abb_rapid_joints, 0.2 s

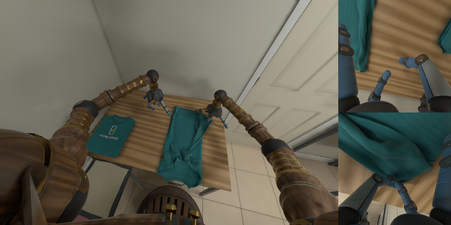R joints 37 56 -77 78 54 -93 61, 765 -222 800, 0 0 -100, 90 -43 0, 1, tips 0 -9 178, 146 0 158, 0 11 178, -146 0 157. L joints 44 68 -83 92 68 -97 14, 732 238 918, 0 0 -100, -86 51 0, 40, tips 0 30 179, 145 0 159, 0 -30 179, -145 0 159. Torso joints 354. Base. Head 11 49. Camera 115 15 1595, 64 12 -76, 18 -98 0
T_ROB_R: MoveAbsJ [37.2,55.7,-77.2,77.6,53.7,-93.0,60.8], vmax, fine, tool0;
T_ROB_R: g_MoveTo 0.6;
T_ROB_R: Set_thumb [0.0,-8.7,177.9];
T_ROB_R: Set_index [145.8,0.0,157.5];
T_ROB_R: Set_middle [0.0,11.5,178.3];
T_ROB_R: Set_ring [-145.7,0.0,157.5];
T_ROB_L: MoveAbsJ [44.1,67.8,-82.9,91.8,67.6,-97.1,14.0], vmax, fine, tool0;
T_ROB_L: g_MoveTo 39.9;
T_ROB_L: Set_thumb [0.0,29.8,178.7];
T_ROB_L: Set_index [144.6,-0.1,158.9];
T_ROB_L: Set_middle [0.1,-29.7,178.6];
T_ROB_L: Set_ring [-144.8,0.0,158.7];
Set_torso [354.3];
Set_base [0.0,0.0,0.0];
Set_head [10.6,49.0];

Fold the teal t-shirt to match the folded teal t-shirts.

T_ROB_R: MoveAbsJ [37.4,56.0,-76.9,77.7,54.0,-93.3,60.3], vmax, fine, tool0;
T_ROB_R: g_MoveTo 0.0;
T_ROB_R: Set_thumb [0.0,-1.0,173.4];
T_ROB_R: Set_index [145.7,0.0,157.5];
T_ROB_R: Set_middle [0.0,3.0,173.6];
T_ROB_R: Set_ring [-146.0,0.0,157.2];
T_ROB_L: Set_thumb [0.0,29.3,178.3];
T_ROB_L: Set_index [146.4,-0.1,157.0];
T_ROB_L: Set_middle [0.1,-30.1,178.8];
T_ROB_L: Set_ring [-146.4,0.0,157.9];
Set_base [-0.1,0.0,0.0];
